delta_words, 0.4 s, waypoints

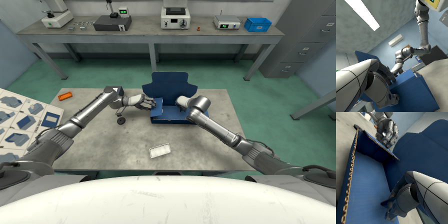R 88 645 469, 3 96 26, -75 -15 64, 0, tips 17 33 121, 21 46 120, 7 50 65, -11 47 60. L -104 591 436, 77 64 0, -64 77 -8, 33, tips 14 -25 134, 25 -74 135, 7 -75 136, -11 -44 71. Base. Head 0 56. Camera 677, 0 83 56, 100 0 0

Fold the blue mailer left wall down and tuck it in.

R left 1 down 16 near 3 tipleft 1t502527489i505479481m500498502r500500500 L right 8 down 6 tipaway 1 cw 2 tipleft 18 close 3t501498499i500500500m500500499r500500500 B500500500
